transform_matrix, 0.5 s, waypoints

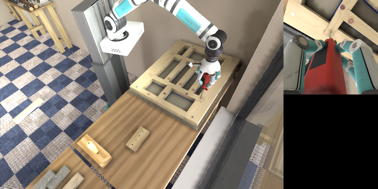R 688 -191 209, 1 -2 -100, 62 78 -1, 39, tips 0 -31 146, 23 -5 145, 10 22 146, -19 19 146, -28 -13 147. Base. Camera 665 -883 900, -32 55 -77, 92 37 -11
matrix: -0.785 0.620 0.012 0.688 0.619 0.785 -0.023 -0.191 -0.023 -0.011 -1.000 0.209; gripper: 0.039; thumb: 0.000 -0.031 0.146; index: 0.023 -0.005 0.145; middle: 0.010 0.022 0.146; ring: -0.019 0.019 0.146; little: -0.028 -0.013 0.147
base: 0.000 0.000 0.000

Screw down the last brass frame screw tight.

matrix: -0.784 0.620 0.010 0.688 0.620 0.784 -0.020 -0.191 -0.020 -0.010 -1.000 0.203; gripper: 0.024; thumb: -0.001 -0.002 0.130; index: -0.006 -0.007 0.129; middle: 0.009 0.002 0.137; ring: -0.010 -0.004 0.133; little: 0.007 -0.004 0.125
